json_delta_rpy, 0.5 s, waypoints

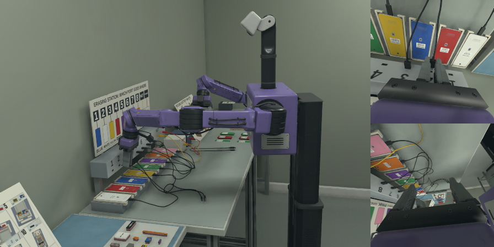R 361 -330 241, 12 56 -82, -98 21 0, 84. L 665 82 147, 20 -4 -98, 21 98 0, 15. Base. Camera 262 1574 691, 9 -97 -24, -100 -8 -5

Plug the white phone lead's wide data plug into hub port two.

{"right": {"position": {"x": -0.2, "y": 0.2, "z": 0.2}}, "left": {"position": {"x": 21.7, "y": -5.4, "z": -0.7}, "rotation": {"roll": 0.1, "pitch": -0.3, "yaw": -0.2}, "grip": 0.00}, "base": {"forward": -0.1, "left": 0.0, "turn_left": 0.0}}
